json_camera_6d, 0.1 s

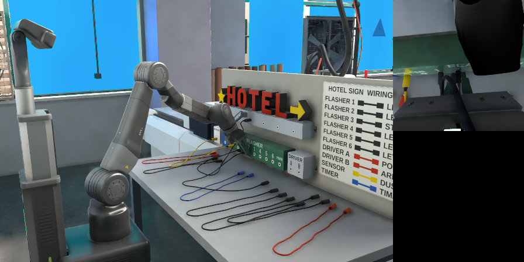R 220 87 1696, 52 74 43, 45 19 -87, 12. Base. Camera 1383, -2 -98 -21
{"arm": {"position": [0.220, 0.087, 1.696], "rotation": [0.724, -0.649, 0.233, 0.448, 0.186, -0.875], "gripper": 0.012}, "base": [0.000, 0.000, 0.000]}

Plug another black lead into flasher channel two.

{"arm": {"position": [0.220, 0.087, 1.696], "rotation": [0.723, -0.651, 0.232, 0.447, 0.184, -0.875], "gripper": 0.027}, "base": [0.000, 0.000, 0.000]}
